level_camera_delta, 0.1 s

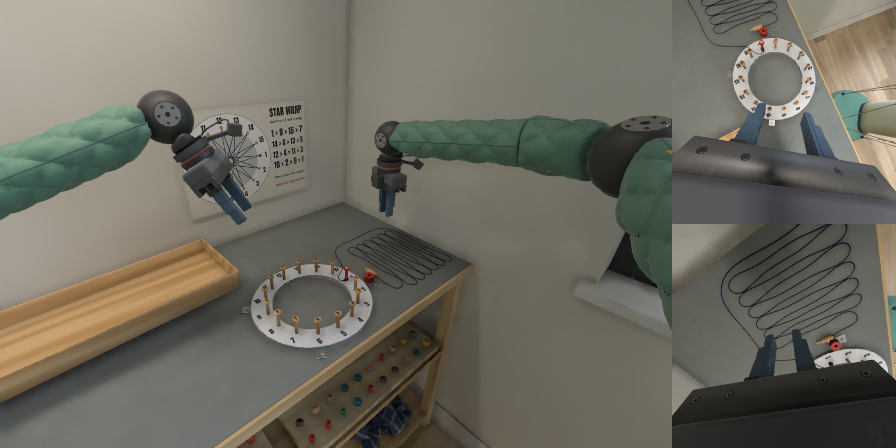R 147 408 851, 0 100 -1, 42 -1 -91, 24. L -187 280 580, 50 87 3, 6 0 -100, 50. Base. Head -6 28. Camera 550, 0 47 88, 100 0 0

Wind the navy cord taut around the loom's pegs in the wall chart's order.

R464515540502477500500 L499500500 B500500500 E500500
